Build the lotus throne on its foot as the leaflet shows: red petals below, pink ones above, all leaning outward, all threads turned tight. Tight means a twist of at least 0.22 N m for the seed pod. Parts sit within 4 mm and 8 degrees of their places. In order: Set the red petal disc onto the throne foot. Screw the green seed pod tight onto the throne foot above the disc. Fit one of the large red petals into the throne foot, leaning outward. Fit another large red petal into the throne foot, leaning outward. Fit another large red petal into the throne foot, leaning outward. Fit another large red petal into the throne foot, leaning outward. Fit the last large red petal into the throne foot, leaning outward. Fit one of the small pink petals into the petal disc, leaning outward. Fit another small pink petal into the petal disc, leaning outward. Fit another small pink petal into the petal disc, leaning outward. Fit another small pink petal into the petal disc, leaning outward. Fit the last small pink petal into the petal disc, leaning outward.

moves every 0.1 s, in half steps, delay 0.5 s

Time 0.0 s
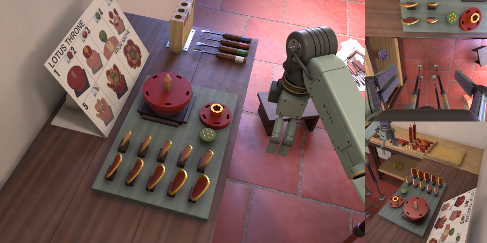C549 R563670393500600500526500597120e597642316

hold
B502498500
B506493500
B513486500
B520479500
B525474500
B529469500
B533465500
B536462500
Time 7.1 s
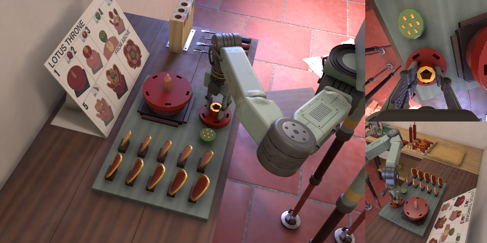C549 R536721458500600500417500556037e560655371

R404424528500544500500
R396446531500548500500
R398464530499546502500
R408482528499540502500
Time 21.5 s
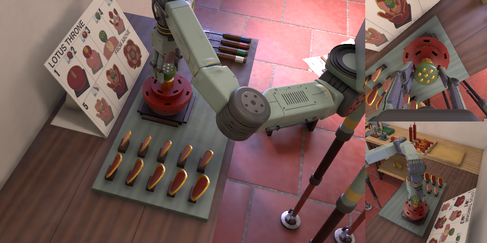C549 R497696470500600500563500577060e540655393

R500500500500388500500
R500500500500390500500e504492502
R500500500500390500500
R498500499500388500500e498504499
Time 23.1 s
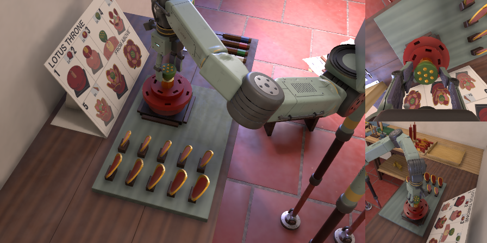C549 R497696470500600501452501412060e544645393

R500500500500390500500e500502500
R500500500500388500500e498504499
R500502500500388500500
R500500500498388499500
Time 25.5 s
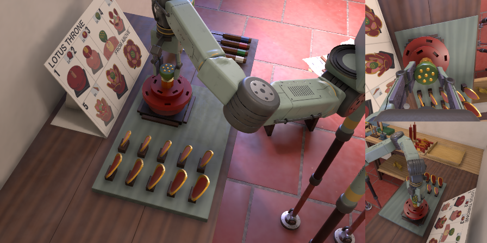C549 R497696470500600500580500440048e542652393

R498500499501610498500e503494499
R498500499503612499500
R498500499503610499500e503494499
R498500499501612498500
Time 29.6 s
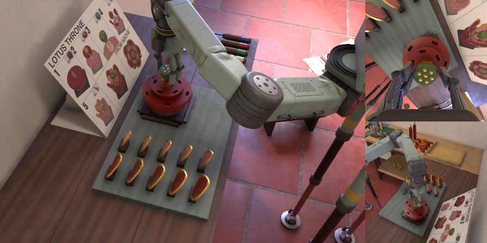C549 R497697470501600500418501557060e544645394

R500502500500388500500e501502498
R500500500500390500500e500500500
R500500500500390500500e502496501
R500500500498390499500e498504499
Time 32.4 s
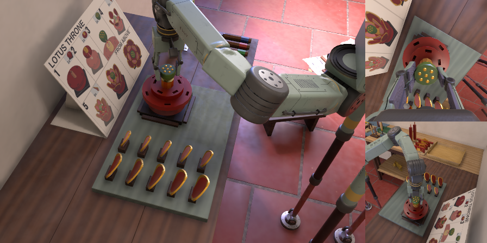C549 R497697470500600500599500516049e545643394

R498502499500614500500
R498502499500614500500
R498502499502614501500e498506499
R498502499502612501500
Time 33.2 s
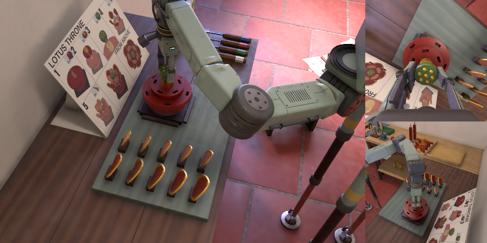C549 R498697470500600500509500400049e541655393

R497502501503612499500e503494499
R497502501503612499500
R497502501501612498500e501502498
R497502501501612498500e503494499
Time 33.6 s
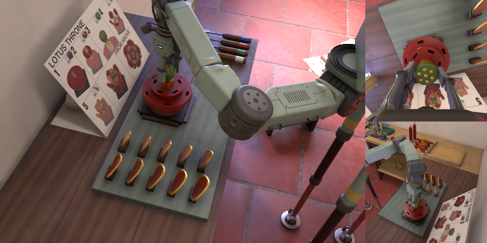C549 R498697470501600500433500426049e541655393

R498502499501610498500
R498502499501612498500e500498500
R497502501501610498500
R500502500500610500500e497508501
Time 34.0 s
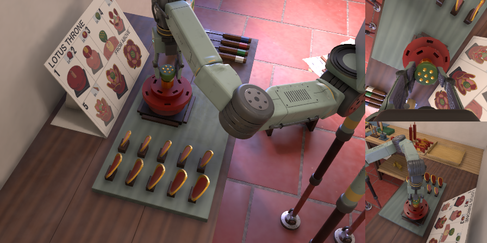C549 R497697470500600500400500501049e541655393

R498502499500612500500e502494501
R498502499500610500500
R498502499500610500500e494512503
R498502499500610500500e502494501
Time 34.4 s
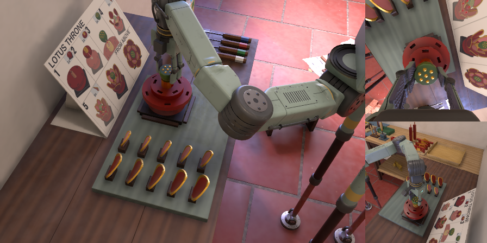C549 R497697470500600500433500574049e541655393

R500502500500610500500e503492499
R498502499500602500511
R498502499500568500500
hold
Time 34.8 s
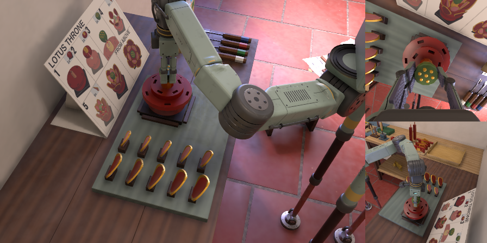C549 R497697470500600500500500600049e541655393

R502498501500504500500
hold
hold
hold
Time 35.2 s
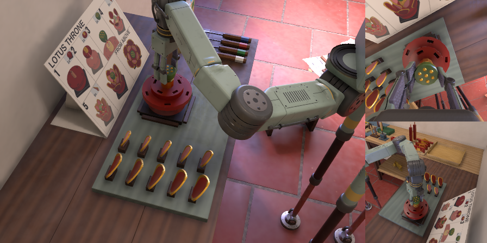C549 R497697470500600499576500565053e540657393

R500500500500460500500
R500500500500418500500
R500500500500404500500
R500500500500402500500
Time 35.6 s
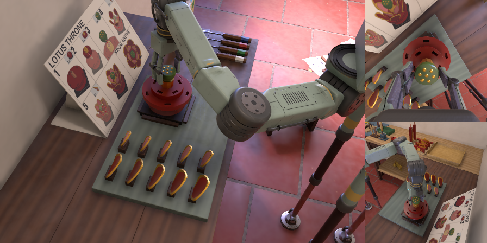C549 R497697470500600499579500561060e540657393

R500500500500400500500
R500500500500400500500e513468500
R500500500500402500500
R500500500500402500500
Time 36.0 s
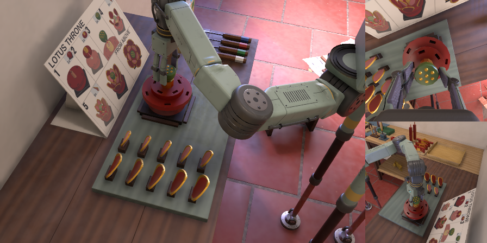C549 R497697470500600500543500590060e541654393

R500500500500400500500e502494501
R500500500500402500500
R500500500500402500500e502496501
R500500500500406500460e496510498
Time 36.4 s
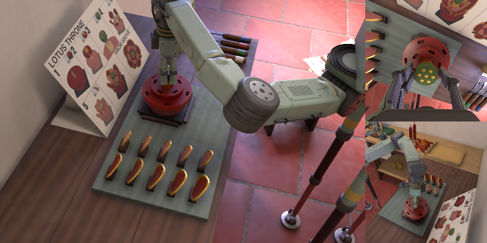C549 R497697470501600500471501596060e543647393

R500500500500442500460
R500500500500476500460
R500500500500494500460
R498500499500498500490
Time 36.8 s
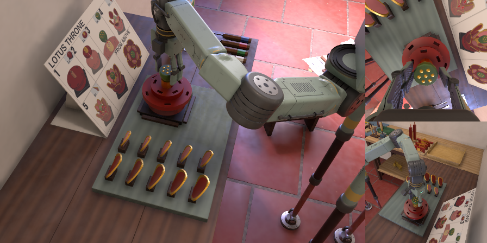C549 R497697470501600500414501551060e544645393

R498500499500500500490
R497500501500502500490
hold
hold
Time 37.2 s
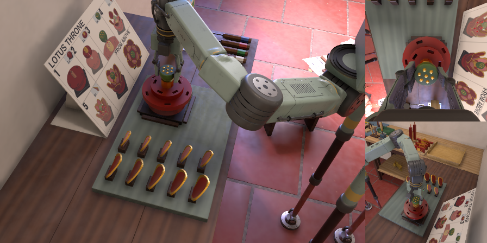C549 R497697470501600500403501526049e544647393

hold
R498500499500538500500
R498500499500576500500
R497500501500592500500
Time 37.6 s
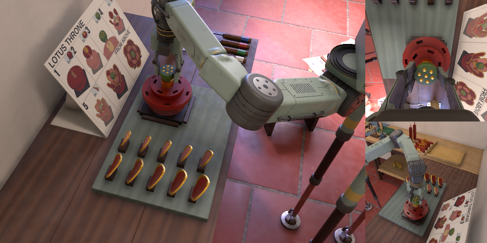C549 R497697470501600500403501526048e544647393

R499500502500592500500
R498500499500592500500
R498500499500592500500
R498500499500592500500
R500500500500592500500e500500500
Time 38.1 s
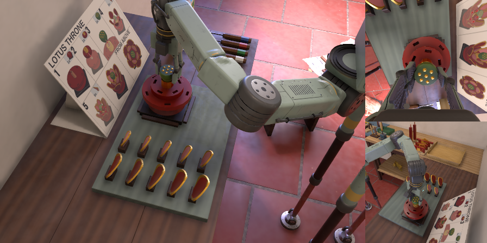C549 R497697470501600500418501558048e542650393

R500500500500592500500e503494499
R498500499500586500500
R498500499500566500500
R498500499500540500500
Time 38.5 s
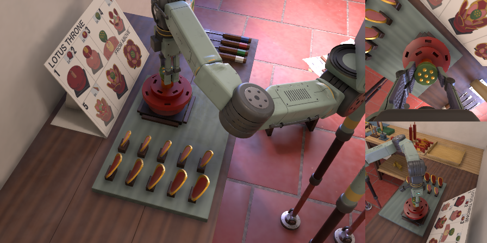C549 R497698470501600499473501596048e540656393

R498500499501518498500
hold
hold
R500500500502502501512
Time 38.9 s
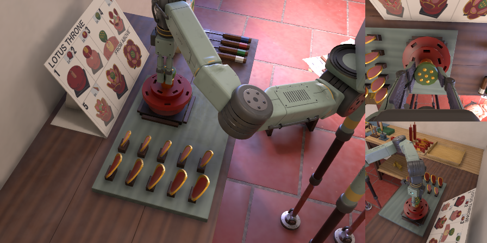C549 R497698470500600499537501593048e540656393

hold
hold
R500500500500500500500
hold
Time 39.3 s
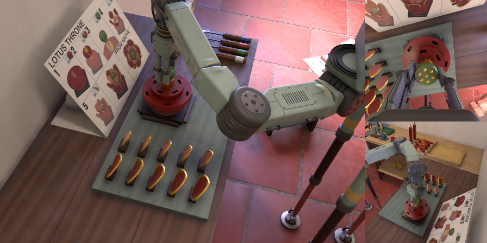C549 R497698470501600499548500588048e540657393

hold
R500486500
R501470498
R504452493501496498500
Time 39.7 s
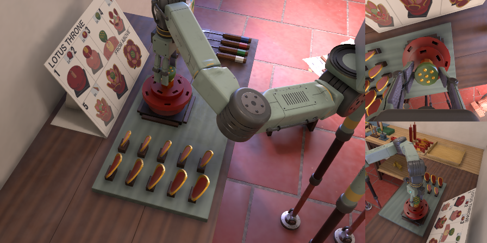C549 R497698470500600500548500588061e540657393

R508444481503488499500
R517464455506472497500
R527492433509460496500
R520506449508470498500e529522450
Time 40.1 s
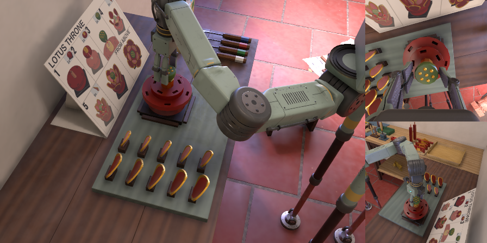C549 R497695469500600500548500588061e540656393

Re498534487
R499502502e483536507
R509508475504484497461e501552480
R529516425513456498500e545562431
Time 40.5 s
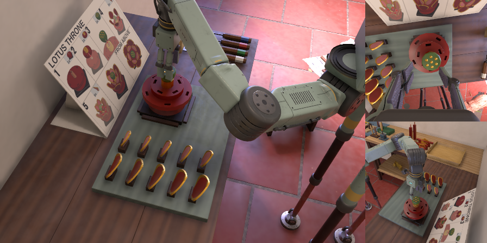C549 R501687461501600504531495595061e546653385

R543524389517436498500
R547526380520430501500
R547528382519428503500
R548528379518428505500
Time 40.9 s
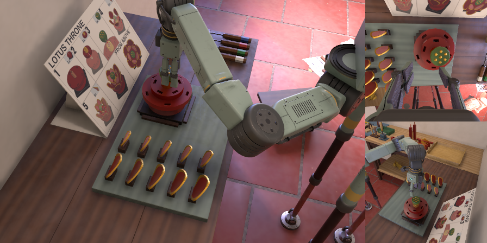C549 R502688457502600507522493597061e546662382

R547526382517430507500
R545526381516430508500
R545528377514428512500
R546526379513430514500
